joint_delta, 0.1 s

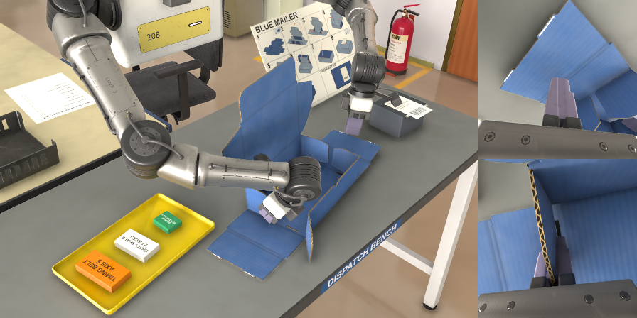R joints 56 7 -75 62 78 -105 40, 482 -30 843, -52 -8 -85, -22 97 5, 2. L joints 42 69 -66 114 74 -67 -92, 411 334 892, 4 -22 -98, 71 -68 18, 0. Torso joints 400. Base. Camera 1162 -639 1648, -65 50 -58, 62 78 -2

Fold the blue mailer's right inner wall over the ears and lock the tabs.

R489508511505508516487498 L476562503485555576262500 B500500500
